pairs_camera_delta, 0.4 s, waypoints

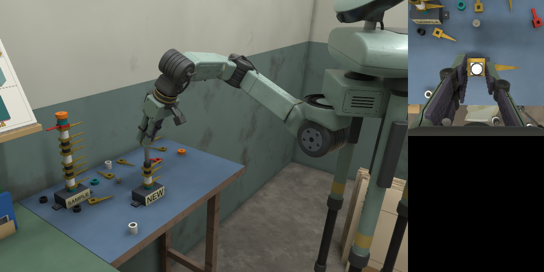R -163 3 1010, -39 72 58, 58 -30 76, 25. Base. Camera 608, 3 -92 -39

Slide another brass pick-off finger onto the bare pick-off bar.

position x=-1 y=+53 z=+22 rotation rx=-0.2 ry=+0.0 rz=-0.1 grip=+13 | base forward=+0 left=+0 turn_left=+0.0
